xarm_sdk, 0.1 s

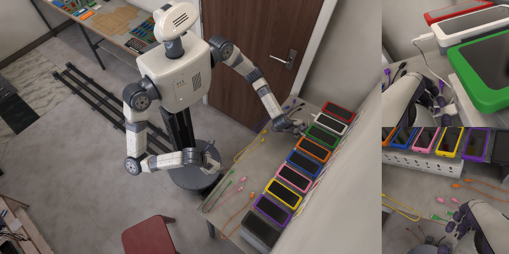R 363 -64 1025, -51 44 -74, 86 21 -46, 11, tips 17 29 107, 17 66 108, 6 43 74, -10 40 66, -22 39 60. L 485 489 822, 42 12 -90, 22 -97 -3, 3, tips 17 -34 107, 18 -61 108, 6 -45 63, -10 -43 56, -22 -41 52. Base. Camera 773 -366 2104, -49 25 -84, 59 80 -10
right.set_servo_cartesian([363.3, -64.2, 1025.4, -148.0, -29.0, 86.7])
right.set_gripper_position(96)
right.move_thumb(17.4, 28.6, 106.5)
right.move_index(17.4, 65.5, 108.1)
right.move_middle(6.4, 43.4, 74.2)
right.move_ring(-9.9, 40.1, 66.2)
right.move_little(-21.5, 39.4, 59.7)
left.set_servo_cartesian([484.5, 489.5, 821.8, -178.0, -26.0, 11.9])
left.set_gripper_position(29)
left.move_thumb(17.2, -34.5, 106.5)
left.move_index(18.1, -60.9, 108.3)
left.move_middle(6.1, -44.5, 62.9)
left.move_ring(-9.8, -43.2, 56.2)
left.move_little(-22.2, -41.3, 51.5)
base.move(0.0, 0.0, 0.0)

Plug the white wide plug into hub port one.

right.set_servo_cartesian([364.7, -64.1, 1024.8, -147.9, -29.0, 86.6])
right.set_gripper_position(99)
right.move_thumb(17.3, 28.6, 106.5)
right.move_index(17.8, 65.8, 108.2)
right.move_middle(6.4, 43.5, 74.6)
right.move_little(-21.4, 39.4, 59.8)
left.set_servo_cartesian([489.4, 487.8, 821.8, -178.1, -26.1, 11.7])
left.set_gripper_position(0)
left.move_thumb(22.0, -62.8, 85.4)
left.move_index(25.1, -31.1, 84.3)
left.move_middle(6.1, -44.5, 63.2)
left.move_ring(-9.9, -43.3, 55.9)
left.move_little(-21.7, -41.3, 52.1)
